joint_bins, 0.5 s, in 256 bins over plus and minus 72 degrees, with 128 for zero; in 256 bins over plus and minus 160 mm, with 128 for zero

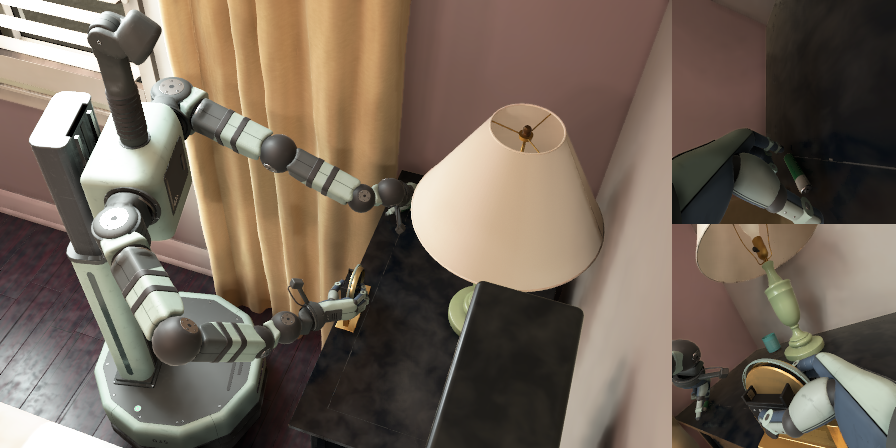R joints 95 57 42 106 -32 6 -17, 551 -141 88, 20 94 -26, 98 -20 1, 33, tips 13 15 105, 17 61 106, 4 61 106, -10 59 103. L joints 86 -23 -25 22 42 -58 15, 655 187 17, -27 35 -90, -80 -61 1, 54, tips 13 7 104, 13 -84 106, 5 -37 63, -9 -34 56. Torso joints 665. Camera 642 -1176 1492, -8 65 -75, 99 12 -1

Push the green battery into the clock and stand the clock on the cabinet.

128 128 128 128 128 128 128 46 130 147 120 128 115 124 128 122 126 128 126 127 128 128 128 128 128 128 128 168 128 126 128 128 129 128 128 128 128 128 128 128 128
